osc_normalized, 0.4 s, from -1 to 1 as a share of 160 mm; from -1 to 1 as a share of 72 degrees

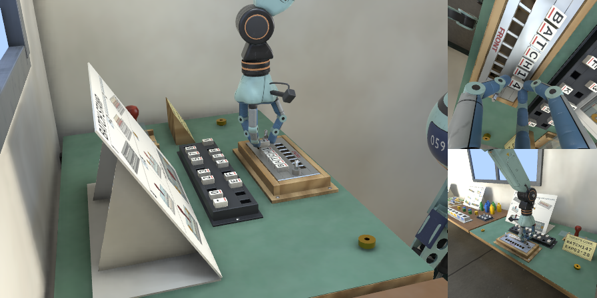R 488 -108 882, 0 0 -100, 100 -6 0, 19, tips 0 -31 148, 9 5 147, -9 6 147. Base. Camera 880 904 1307, -27 -88 -38, -95 32 -5

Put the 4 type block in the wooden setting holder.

[0.000, 0.000, -0.069, 0.000, 0.000, 0.000, 0.95, 0.000, 0.000, 0.000, 0.000, 0.000, 0.000, 0.000, 0.000, 0.000, 0.000, 0.000, 0.000]
